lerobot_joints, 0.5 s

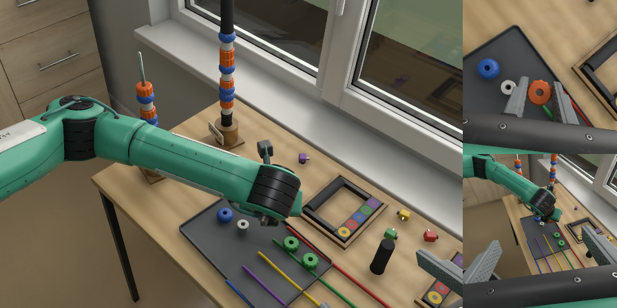R joints 30 58 5 137 -78 72 -12, 434 -221 393, 43 79 -44, 90 -40 16, 110. L joints 72 17 -86 92 -137 100 108, 650 61 83, 42 31 -85, 59 -81 0, 32. Torso joints 460. Base. Camera 160 -249 817, 54 45 -71, 65 -76 1
{"right_j1.pos": 30.2, "right_j2.pos": 57.9, "right_j3.pos": 5.3, "right_j4.pos": 137.4, "right_j5.pos": -78.3, "right_j6.pos": 72.5, "right_j7.pos": -12.4, "right_grip.pos": 100, "left_j1.pos": 72.2, "left_j2.pos": 17.2, "left_j3.pos": -85.9, "left_j4.pos": 92.0, "left_j5.pos": -137.2, "left_j6.pos": 99.8, "left_j7.pos": 108.1, "left_grip.pos": 29, "t1.pos": 459.7, "forward.pos": 0.0, "left.pos": 0.0, "turn_left.pos": 0.0}

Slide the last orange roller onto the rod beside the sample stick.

{"right_j1.pos": 30.1, "right_j2.pos": 57.9, "right_j3.pos": 5.4, "right_j4.pos": 137.4, "right_j5.pos": -78.2, "right_j6.pos": 72.5, "right_j7.pos": -12.5, "right_grip.pos": 100, "left_j1.pos": 77.8, "left_j2.pos": 32.0, "left_j3.pos": -81.1, "left_j4.pos": 108.5, "left_j5.pos": -130.9, "left_j6.pos": 101.0, "left_j7.pos": 98.3, "left_grip.pos": 0, "t1.pos": 459.7, "forward.pos": 0.0, "left.pos": 0.0, "turn_left.pos": 0.0}
